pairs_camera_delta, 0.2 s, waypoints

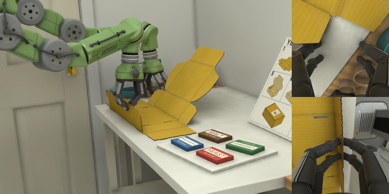R -62 31 1658, -6 98 19, -94 1 -34, 0, tips 19 -5 144, 18 7 145, -18 8 145, -18 -5 143. L 43 -14 1992, 16 95 26, -68 -9 73, 76, tips 18 46 147, 18 -46 147, -18 -46 147, -18 46 147. Base. Camera 467, -7 -97 -23

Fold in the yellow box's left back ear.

R: position x=-1 y=+6 z=+0 rotation rx=-0.2 ry=+0.1 rz=+0.5 thumb thumb_x=+0 thumb_y=+19 thumb_z=-11 index index_x=+0 index_y=-30 index_z=-19 middle middle_x=+0 middle_y=-33 middle_z=-22 ring ring_x=+0 ring_y=+24 ring_z=-14 | L: position x=-17 y=-3 z=-7 rotation rx=-0.5 ry=+6.4 rz=+5.7 grip=+1 thumb thumb_x=+0 thumb_y=+0 thumb_z=+0 index index_x=+0 index_y=+0 index_z=+0 middle middle_x=+0 middle_y=+0 middle_z=+0 ring ring_x=+0 ring_y=+0 ring_z=+0 | base forward=+0 left=+0 turn_left=+0.0
